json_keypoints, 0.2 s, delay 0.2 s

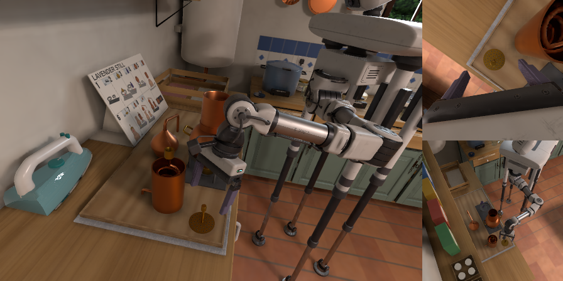R 801 220 111, 24 7 -97, 30 -96 0, 104. Base. Camera 1006 590 524, -39 -76 -52, -91 39 11
{"arm": {"points": [772.2, 211.4, 227.3, 782.1, 279.5, 111.1, 818.9, 161.1, 110.9]}, "base": [0.0, 0.0, 0.000]}

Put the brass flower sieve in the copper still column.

{"arm": {"points": [778.2, 212.5, 198.5, 794.1, 261.5, 82.3, 819.0, 181.3, 82.2]}, "base": [0.0, 0.3, 0.000]}
